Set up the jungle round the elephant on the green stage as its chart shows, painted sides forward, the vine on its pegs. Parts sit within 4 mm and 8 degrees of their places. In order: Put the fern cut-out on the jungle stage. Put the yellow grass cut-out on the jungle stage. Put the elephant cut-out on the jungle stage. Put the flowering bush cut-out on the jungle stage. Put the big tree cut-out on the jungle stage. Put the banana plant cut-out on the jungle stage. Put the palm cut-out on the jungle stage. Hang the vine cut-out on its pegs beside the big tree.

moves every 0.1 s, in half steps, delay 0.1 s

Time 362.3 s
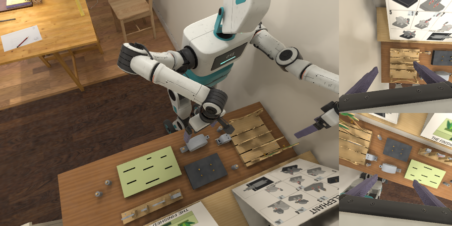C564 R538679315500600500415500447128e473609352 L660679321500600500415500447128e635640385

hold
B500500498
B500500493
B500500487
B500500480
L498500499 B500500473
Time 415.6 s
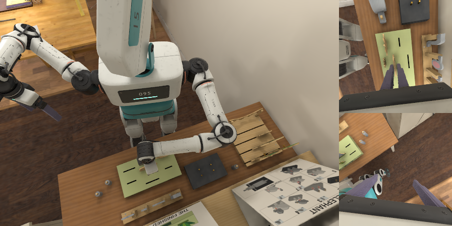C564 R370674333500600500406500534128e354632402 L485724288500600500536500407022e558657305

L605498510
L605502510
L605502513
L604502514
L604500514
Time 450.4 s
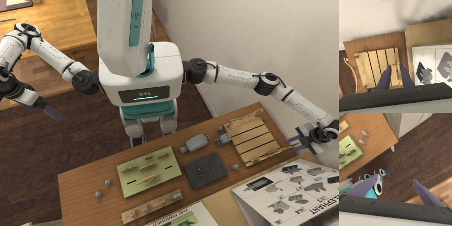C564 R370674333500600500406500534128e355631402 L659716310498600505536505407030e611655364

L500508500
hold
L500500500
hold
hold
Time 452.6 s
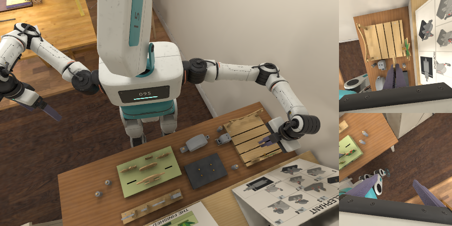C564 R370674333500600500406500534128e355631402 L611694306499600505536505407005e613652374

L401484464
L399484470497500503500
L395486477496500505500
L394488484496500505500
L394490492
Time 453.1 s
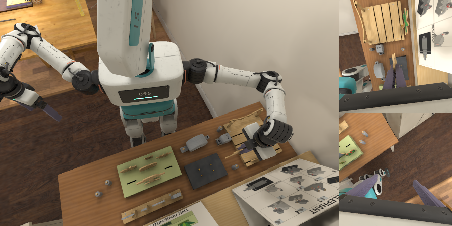C564 R370674333500600500406500534128e355631402 L579689297498600502537503407005e610649359

L393492499497500503500e485488457
L392494503496500505500e484486459
L393494509498500506500e483488458
L393496511498500506500
L393498514496500505500
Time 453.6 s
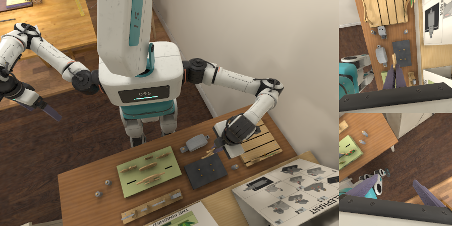C564 R370674333500600500406500534128e355631402 L553688298496600500537502407005e606646349

L394498517496500505500
L395498516496500505500
L394498510
L395500500
L394500492497500503500e432476432
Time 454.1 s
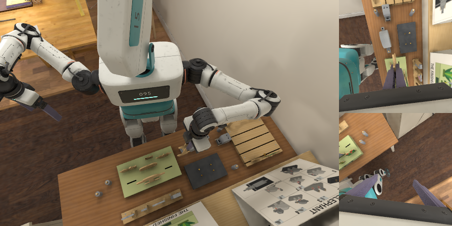C564 R370674333500600500406500534128e355631402 L520687301494600497537500407005e592642328

L393500483497500503500
L395500480
L396500476
L397500471
L397498471
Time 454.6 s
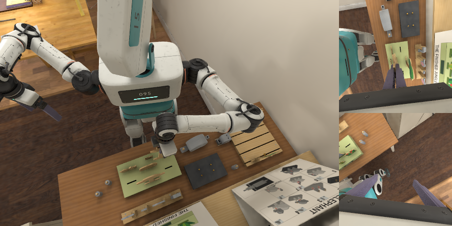C564 R370674333500600500406500534128e355631402 L494687296493600497537500407005e573637313

L399500470
L397500468
L399500470
L406500470
L419500473
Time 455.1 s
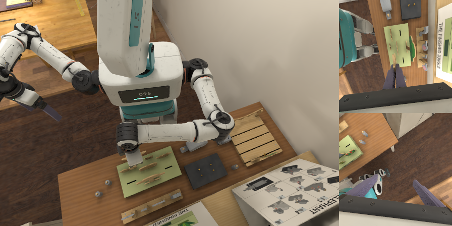C564 R370674333500600500406500534128e355631402 L466687288493600497537500407005e545635305

L441498481
L466498488
L486498492
L497500495
L500500497
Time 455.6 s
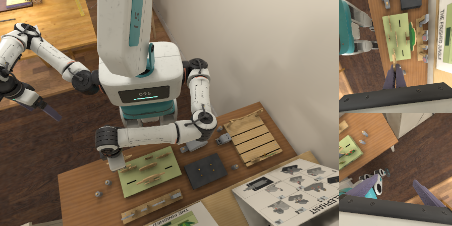C564 R370674333500600500406500534128e355631402 L454687285492600496537499407005e531634304

hold
hold
L506500487
L513500472
L520504449
L526512433500502500500
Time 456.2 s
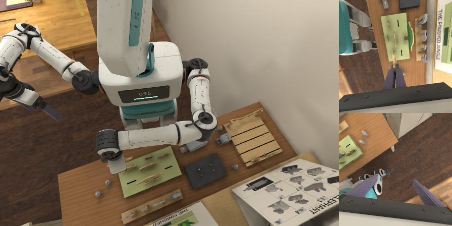C564 R370674333500600500406500534128e355631402 L455687282492600496537500407005e531634304

L521542448
L511574470500500500500
L503590490
L501588498
L500566500
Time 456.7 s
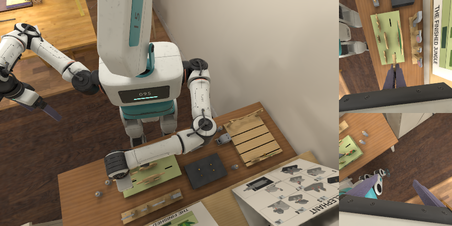C564 R370674333500600500406500534128e355631402 L459702270492600497536500407005e533643302

L500538500
L500518500
hold
hold
hold
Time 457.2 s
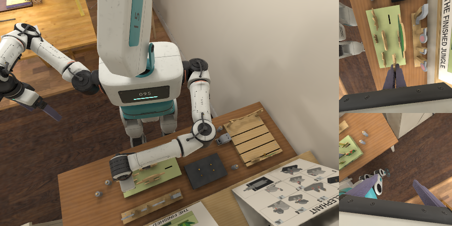C564 R370674333500600500406500534128e355631402 L459712271492600497536500407005e534648302

hold
L500502500
L499508502
L500510503
L503506503
L502504501
L498504499503500497500
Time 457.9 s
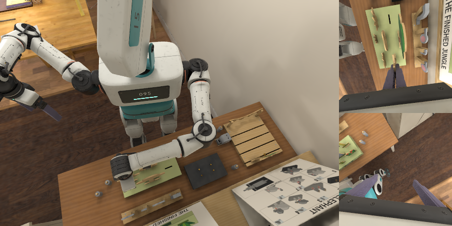C564 R370674333500600500406500534128e355631402 L460714271492600497536500407005e534648302

L494506498502500494500
L494508498502500494500
L494508498501500496500
L495508496501500496500
L494508495501500496500
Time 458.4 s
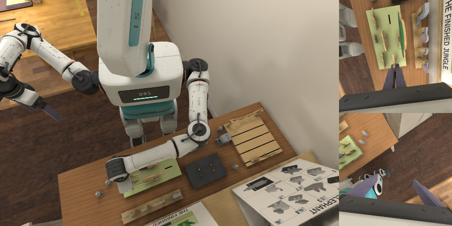C564 R370674333500600500406500534128e355631402 L458715270496600499536500407005e530649302

L493508497501500496500
L494508498501500496500
L497508497
L497506497
L498504499498500499500
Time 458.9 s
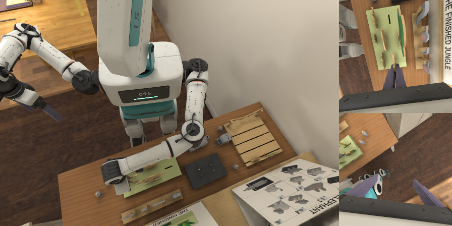C564 R370674333500600500406500534128e355631402 L457718269500600500536500407005e525650302

hold
hold
L501500498500500500510
L501500498500500500507
hold
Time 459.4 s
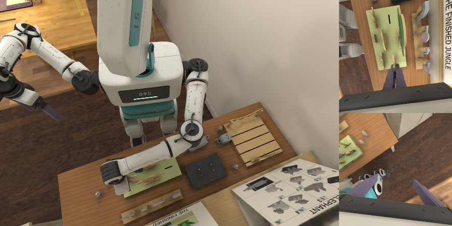C564 R370674333500600500406500534128e355631402 L457718269500600500536500407005e524650302

hold
hold
L498492499
L500478500
L500454500
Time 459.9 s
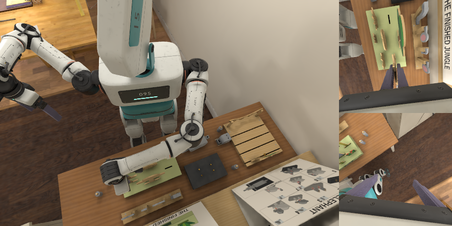C564 R370674333500600500406500534128e355631402 L457716269500600500536500407012e524650302

L500428500500500500518
L516416503
L539416509
L570440512
L594474517
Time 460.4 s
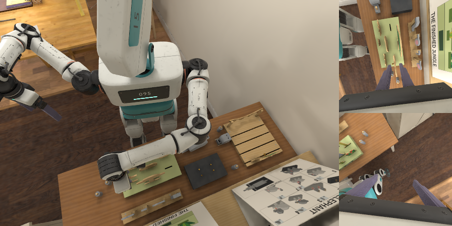C564 R370674333500600500406500534128e355631402 L463697270500600499536499407030e528640303

L606494518
L609500518
L609502521
L609502521
L609502521
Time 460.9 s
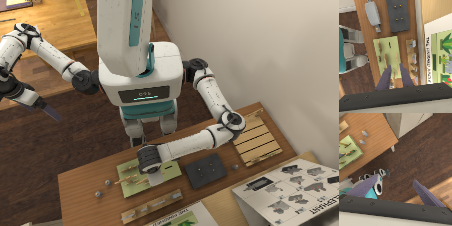C564 R370674333500600500406500534128e355631402 L492695276500600499536499407030e557639306

L607502520
L607502520
L610502519
L610502519
L607502520e574508565
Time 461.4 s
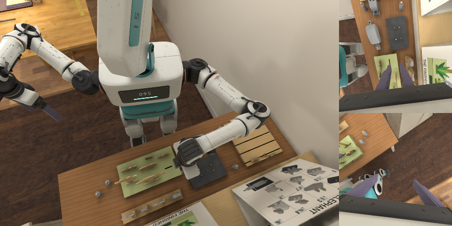C564 R370674333500600500406500534128e355632402 L522695281500600499536499407030e582642319

L607502520503498500500e567504570
L607500520
L607500520
L606500518498500499500
L609500518495500496500
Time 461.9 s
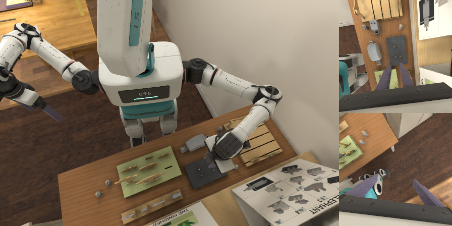C564 R370674333500600500406500534128e355631402 L552695287499600500537500407030e601645338

L610500517491500495500
L608500515487500494500
L610500514485500493500
L610500514482500491500
L610500514479500491500
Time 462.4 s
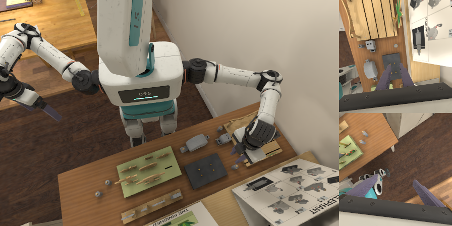C564 R370674333500600500406500534128e355631402 L582695291504599488536488408030e611649362

L610502517479500491500
L609502521479498491500
L606502524482498491500
L604502530485500493500
L599502531487500494500
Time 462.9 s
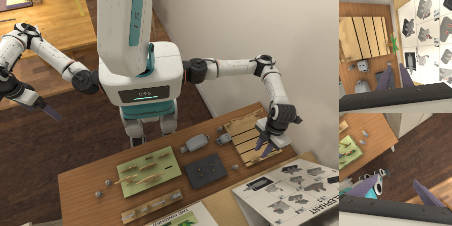C564 R370674333500600500406500534128e355631402 L612696297511595470535468412030e612653387

L591504530489500494500e490510557
Re499504502 L571504524491500495500e491512537
L544500515
L522500508497498497500
L509502505
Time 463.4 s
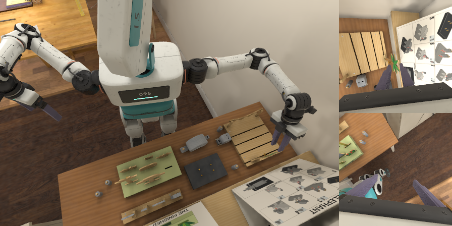C564 R370674333500600500406500534128e354632402 L632696304514592462534460415030e610655400

hold
hold
L501500498
hold
L500500500
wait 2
L500500500502500501500
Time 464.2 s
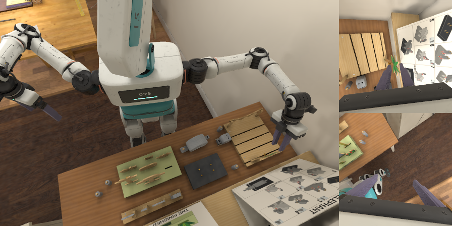C564 R370674333500600500406500534128e354632402 L632696304515591462534459415030e610655401

L500500497507500503500
L498502493515502507500
L497504487522502508500
L498504486528500510500
L497502485531500512500
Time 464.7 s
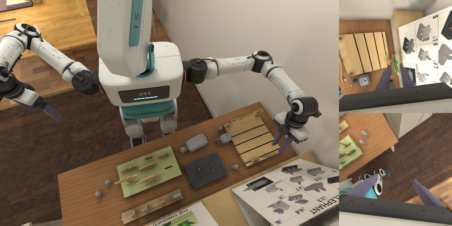C564 R370674333500600500406500534128e354632402 L632697303510595472535470411030e612654392

L496502486534500512500
L494504488532500511500
L496506492525500507500
L498508496516500505500
L500522497510500503500
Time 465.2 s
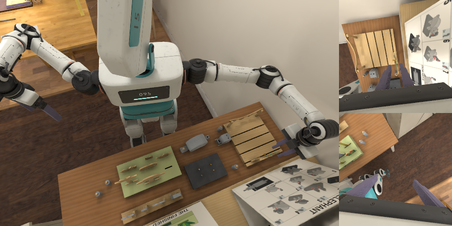C564 R370674333500600500406500534128e354632402 L631698299499600502536502407030e612651366

L500544497
L500566500e502508514
L499578504
L499568504
L499548502497500500470
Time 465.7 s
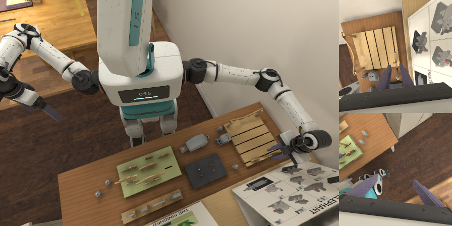C564 R370674333500600500406500534128e354631402 L631711299498600505536506407030e612653367

L500526500
L500512500500500500500
hold
hold
hold
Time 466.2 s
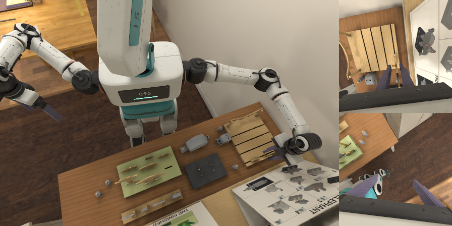C564 R370674333500600500406500534128e354632402 L630719299498600505536505407030e612654368

hold
hold
hold
L500488500
L498470499
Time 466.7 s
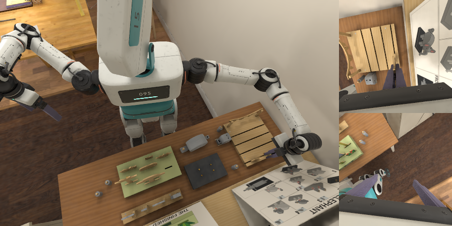C564 R370674333500600500406500534128e354631402 L631718299498600505536505407005e612654368

L494446495
L486426492
L469416488
L449416484
L426436487499500502500
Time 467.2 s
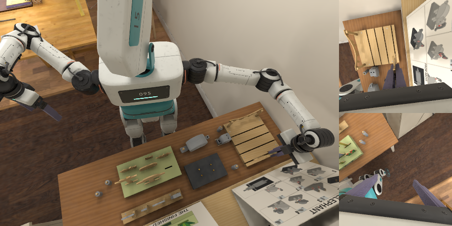C564 R370674333500600500406500534128e354631402 L625700297498600504536505407005e612651366

L408460490
L399476495499500504500
L393484496498500506500e498492496
L390490499e498490493
L389490501496500505500
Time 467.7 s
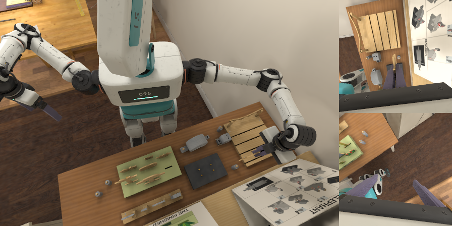C564 R370674333500600500406500534128e354632402 L599691295497600502536503407005e611649364

L391492502
L391492505498500506500
L390492506
L391494507499500504500
L392496510498500506500
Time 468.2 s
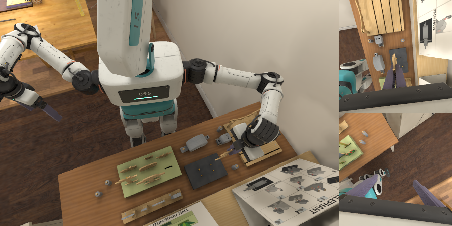C564 R370674333500600500406500534128e354631402 L569688296494600500536502407005e609647358

L390496512e485482462
L391496515497500503500e480478455
L391496517497500503500
L391498520498500506500
L393500521
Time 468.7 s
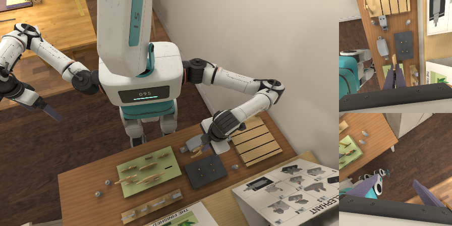C564 R370674333500600500406500534128e354632402 L539687300492600497536500407005e604643345

L392500519499500504500
L393500514
L400500509
L412500504e439474445
L438500501e456480465
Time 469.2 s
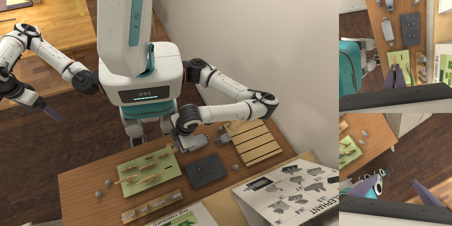C564 R370674333500600500406500534128e354632402 L511687304491600497536500407005e590638326

L463500501499500502500
L484500500
L496500499
hold
hold
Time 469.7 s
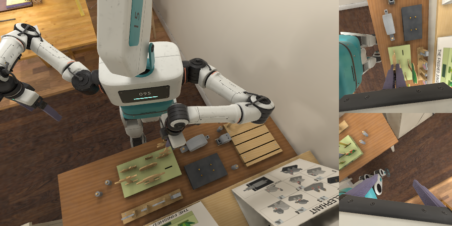C564 R370674333500600500406500534128e354631402 L503687304490599496536500407005e583634321

L504500488
L511500470
L521502448
L526512433
L520544449
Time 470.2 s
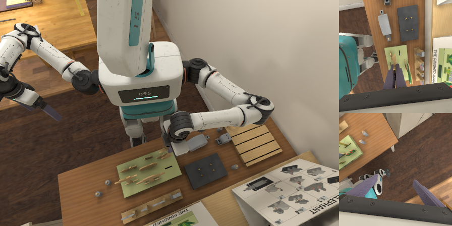C564 R370674333500600500406500534128e354631402 L507688296490599496536500407005e583636321

L511576473
L504590488
L501586496
L500564500
L499538502
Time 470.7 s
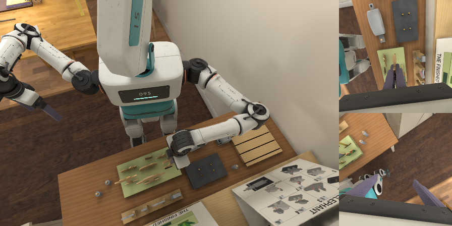C564 R370674333500600500406500534128e354632402 L509708290490599496536500407005e585647320

L499518502
hold
hold
L500500500
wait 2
L501502498
L501506498
L503508500
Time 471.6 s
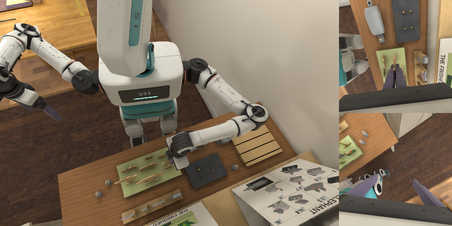C564 R370674333500600500406500534128e354631402 L509712290490599496536500407005e585650320

L503506503
L502504501
L498506499501500498500
L495506496504500495500
L493506497502500494500
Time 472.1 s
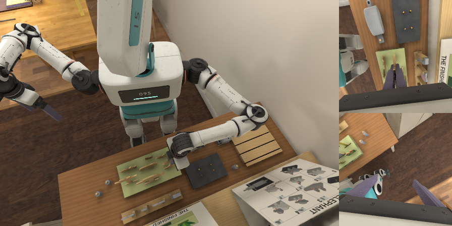C564 R370674333500600500406500534128e354631402 L509714290490599496536500407005e585651320

L493506497502500494500
L495506496502500494500
L494506498501500496500
L494506498501500496500
L494508495502500494500
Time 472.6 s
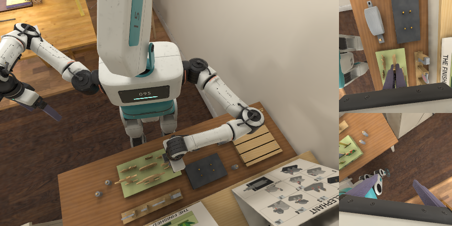C564 R370674333500600500406500534128e354631402 L507716289496600499536500407005e581650316

L494508495501500496500
L495508496500500497500
L498506499
L498504499498500499500
hold
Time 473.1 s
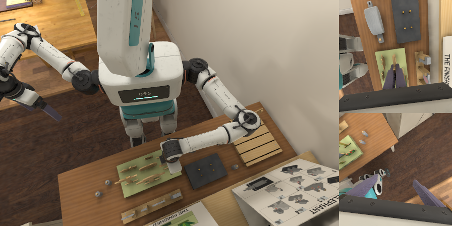C564 R370674333500600500406500534128e354631402 L506718288499600500536501407005e577651314

hold
L501502498499500502510
L501502498500500500507
hold
hold
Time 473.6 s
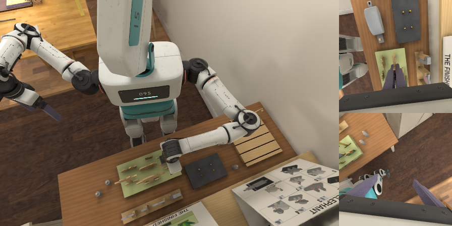C564 R370674333500600500406500534128e354632402 L506718288500600501536501407015e577651314

hold
L500492500
L500480500
L500460500e499472502
L499438502
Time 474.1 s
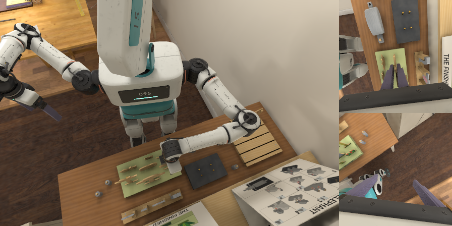C564 R370674333500600500406500534128e354631402 L506716288500600500536501407012e577650314

L499424502
L500422500
L500436500
L500458500
L500478500
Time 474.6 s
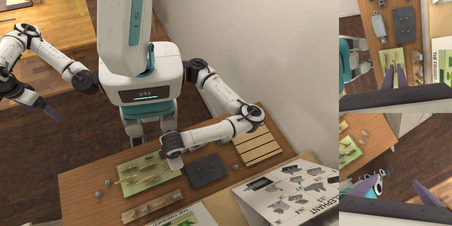C564 R370674333500600500406500534128e354631402 L506697288499600500536500407012e576640314

hold
hold
hold
B500500506
B500500520
